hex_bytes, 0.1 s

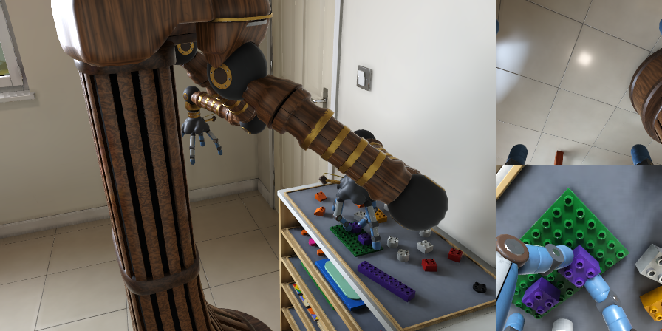R 310 731 1093, 0 100 0, 94 0 33, 24, tips 0 -22 176, 118 0 177, -1 22 176, -116 0 177. L -277 753 1807, 0 100 -1, 99 0 -11, 195, tips 0 110 179, 110 0 179, 0 -110 179, -110 0 179. Base. Camera 767, -2 42 91, 100 4 0

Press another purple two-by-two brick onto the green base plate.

800800810800800800F32800800800800800800800800800800800800800800800800800800000800800800800800800800800800800800800800800800
